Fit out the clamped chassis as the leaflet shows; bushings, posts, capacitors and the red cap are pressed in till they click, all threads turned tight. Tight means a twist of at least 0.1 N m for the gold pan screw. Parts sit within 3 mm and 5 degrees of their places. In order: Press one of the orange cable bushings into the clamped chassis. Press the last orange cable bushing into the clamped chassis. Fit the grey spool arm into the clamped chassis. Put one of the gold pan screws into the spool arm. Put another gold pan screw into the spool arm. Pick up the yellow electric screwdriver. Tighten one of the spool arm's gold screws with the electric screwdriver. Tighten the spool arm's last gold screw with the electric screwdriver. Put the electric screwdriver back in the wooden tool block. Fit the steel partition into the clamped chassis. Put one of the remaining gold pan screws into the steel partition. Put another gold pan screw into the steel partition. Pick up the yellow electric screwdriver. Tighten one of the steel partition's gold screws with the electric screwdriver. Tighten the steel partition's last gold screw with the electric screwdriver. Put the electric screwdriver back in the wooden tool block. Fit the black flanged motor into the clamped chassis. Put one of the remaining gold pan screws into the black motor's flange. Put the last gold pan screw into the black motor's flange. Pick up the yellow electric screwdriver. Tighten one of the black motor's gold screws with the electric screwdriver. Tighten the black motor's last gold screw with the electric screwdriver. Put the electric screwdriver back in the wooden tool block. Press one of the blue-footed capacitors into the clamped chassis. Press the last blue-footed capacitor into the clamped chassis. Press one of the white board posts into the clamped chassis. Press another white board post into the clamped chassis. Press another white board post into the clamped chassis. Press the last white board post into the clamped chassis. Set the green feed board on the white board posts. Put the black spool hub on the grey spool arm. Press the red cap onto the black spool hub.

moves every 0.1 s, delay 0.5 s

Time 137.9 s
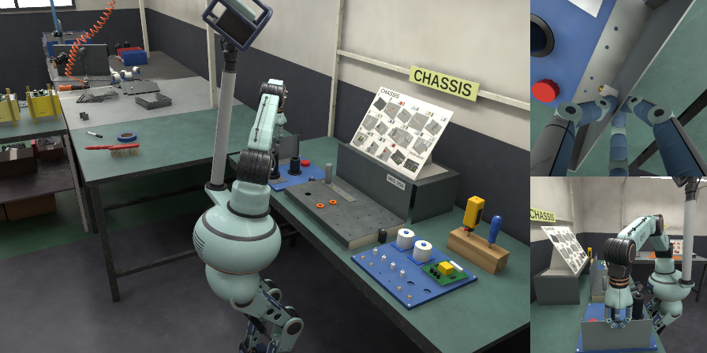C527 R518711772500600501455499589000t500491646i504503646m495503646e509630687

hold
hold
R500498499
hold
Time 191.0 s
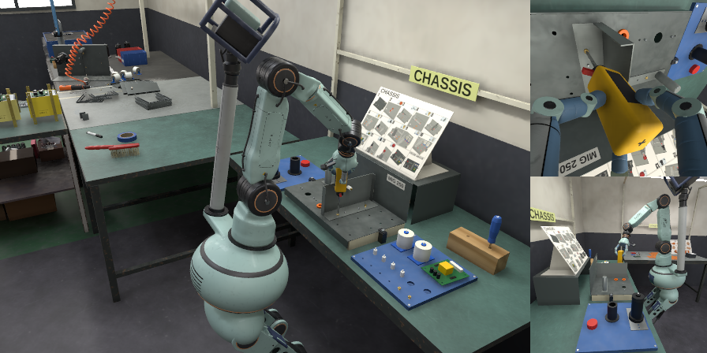C527 R576688620503587549504451587040t500476644i524516646m474517645e511579563

hold
hold
Rt500525487i448479455m550476456
R500503500m550475454
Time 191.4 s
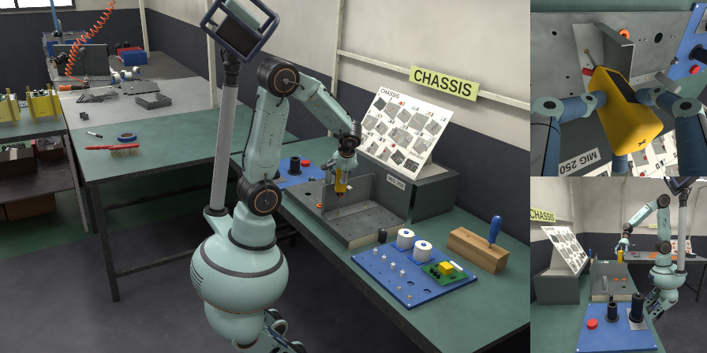C527 R576688620503587549504451587040t500476644i525515646m474517645e511579563

R500501500i447481455m550474452
R499499500i446482455m549472450
hold
R500499500
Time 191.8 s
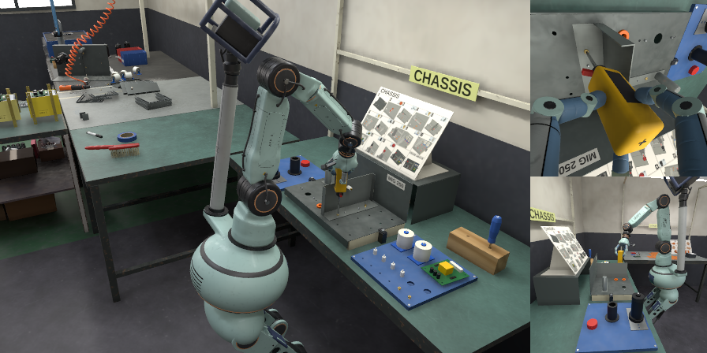C527 R576688620502587549503451587040t500476644i526514646m476519645e511579563

hold
hold
R501499500500496499500
R502498500500490499500
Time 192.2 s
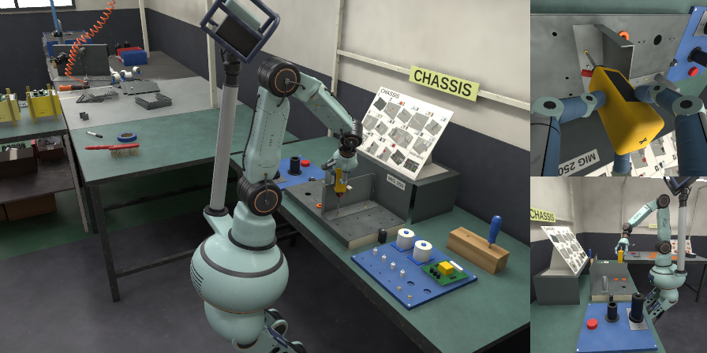C527 R576688620502588548503452587040t500476644i527513646m477519645e511579563

R501493500501492499500t501526487m549473452
R501487500501498499500t501526487i446481454m549475455
R502480500i446480452m549476456
R507476502500502500500
R520476508500503500500
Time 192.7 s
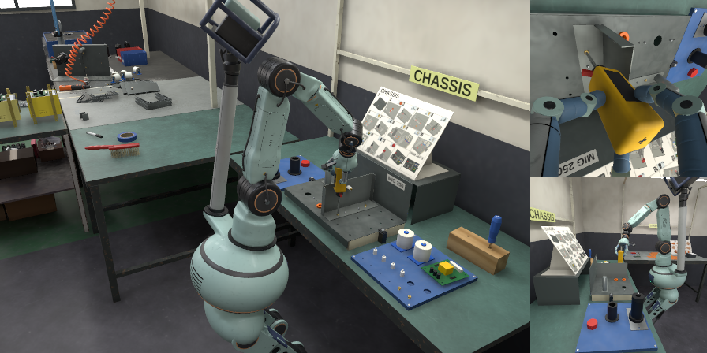C527 R576688620498588548496452588040t500475644i526514646m476517645e513580564

R533480515500505501500i448479453m550478457
R542486520501507502500
R545491522501507501500
R543498522501506501500
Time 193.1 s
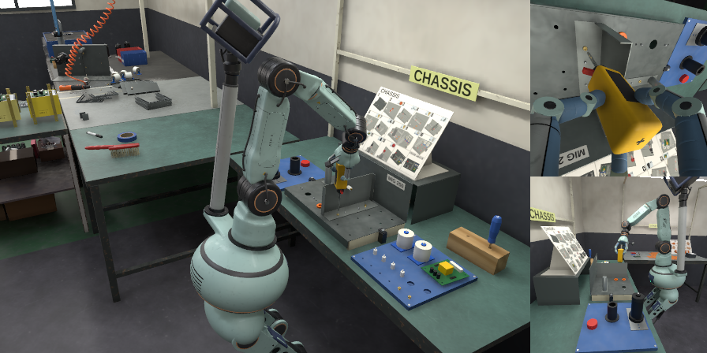C527 R577680620498588548495452587040t500475645i524515646m474515645e510579563

R539505521501505500500
R529513516500503500500
R517516509500502500500
R507516503
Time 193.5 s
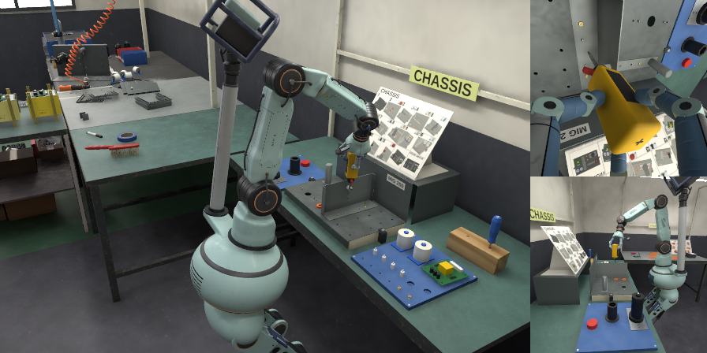C527 R592674627500587549502451587040t500475645i524515646m474515645e521582567

R501513500
R499507499
hold
hold
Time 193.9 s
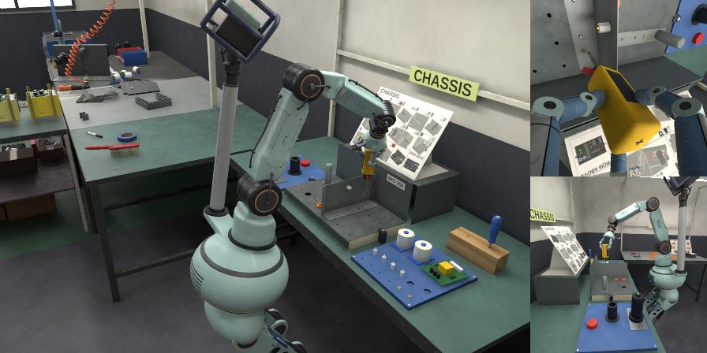C527 R607678635502587548508452587040t500475645i524515646m474515645e533587573

hold
R499502501499499499500
R498504501498499498500m551479456
R498505501499500498500
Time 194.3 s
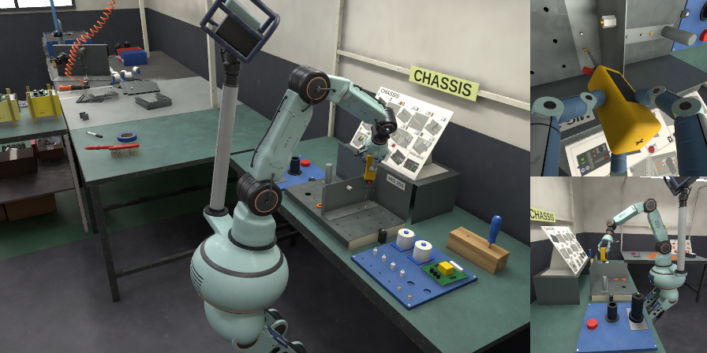C527 R607682635503587549508451587040t500475645i524515646m474515645e535588574

R499505501499500498500
R499505500
R499504500
R500504500
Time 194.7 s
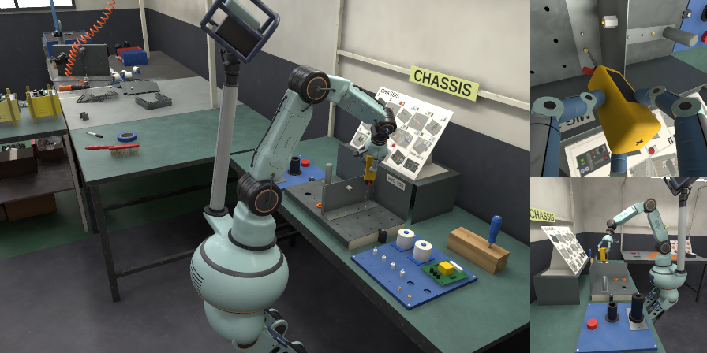C527 R607683636503588547507452588040t500475645i524515646m474515645e535588574

R500505499
R500506499t501525487i448480455m550479457
R500507500
hold
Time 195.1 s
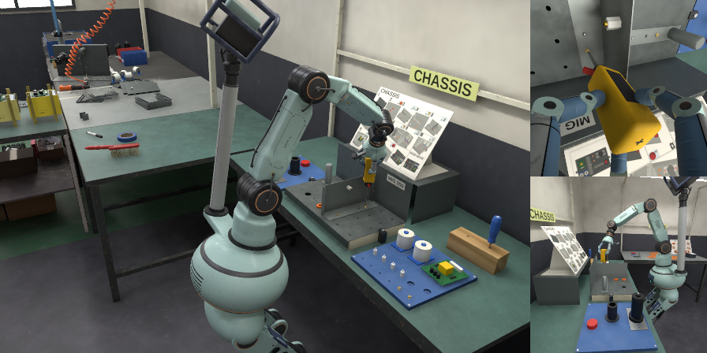C527 R607686636505588547506453588040t500475645i524515646m474515645e535588574

R500507500
Ri449478456m551478457
hold
hold
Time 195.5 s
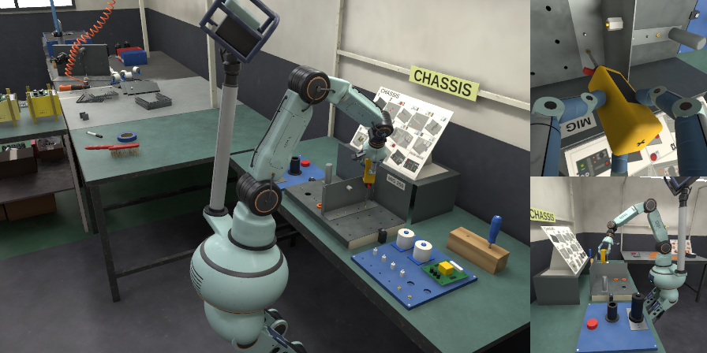C527 R607686636505588547506453588040t500476644i524516646m474517645e535588574

R500507501
hold
R500507500
hold
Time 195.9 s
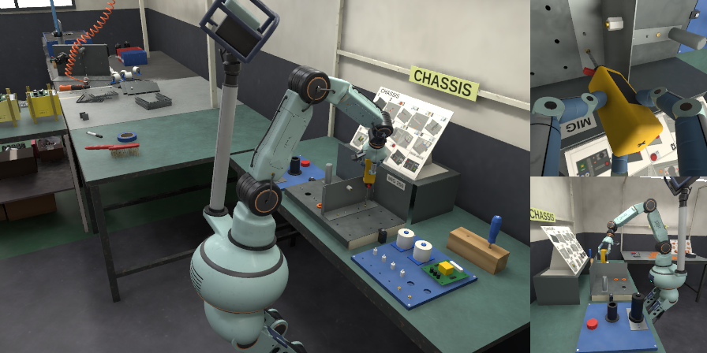C527 R607686636505588547506452588040t500477644i524517646m474517645e535588574

hold
hold
hold
hold
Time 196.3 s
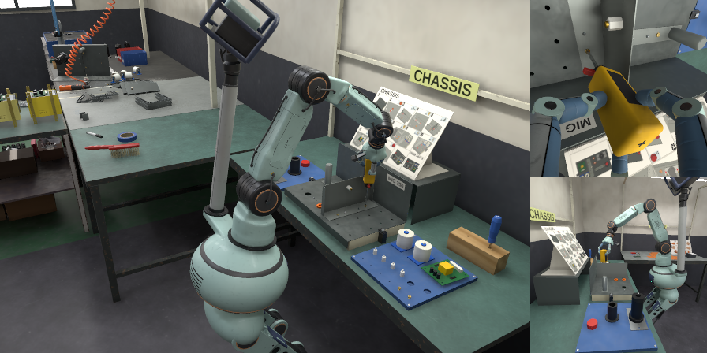C527 R607687636505588547506452588040t500477644i524517646m474517645e535588574

R500506500
hold
R500506500
hold
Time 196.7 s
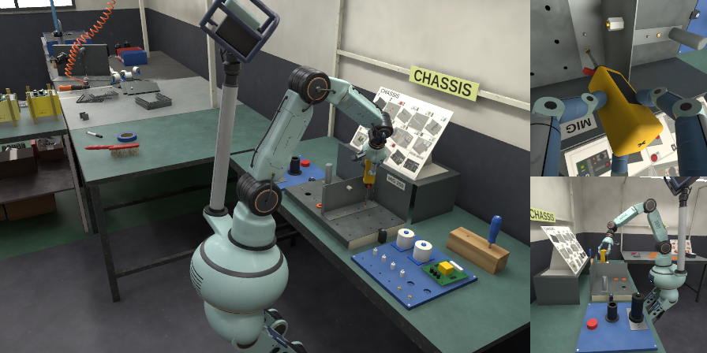C527 R607687636505588547506452588040t500477644i524517646m474517645e536588574

R500506500
hold
R500506500
hold
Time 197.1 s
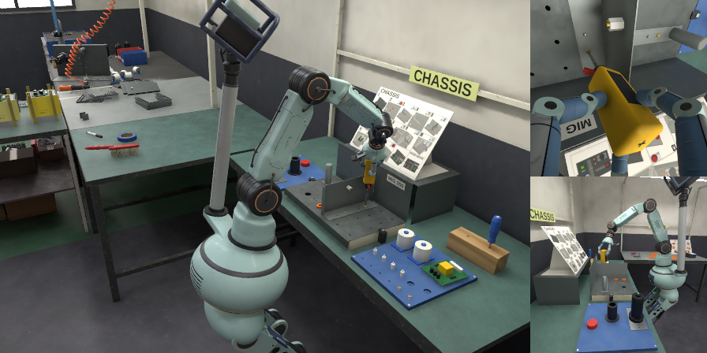C527 R607687636505588547506452588040t500477644i524517646m474517645e536588575

R500506500
Rt500523489
R500506500
hold
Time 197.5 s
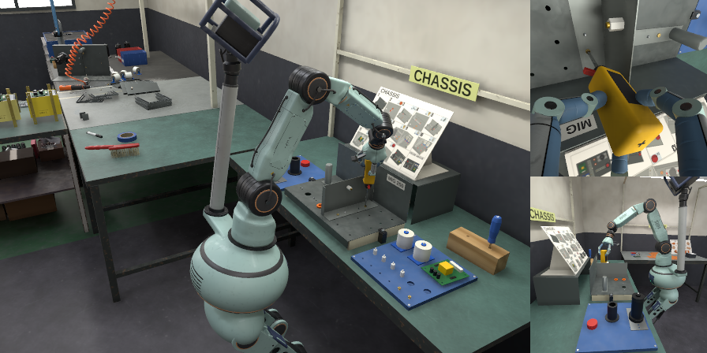C527 R607687636505588547506452588040t500477644i524517646m474517645e536588575

hold
R500502500
R500499501
R500499501t500524488
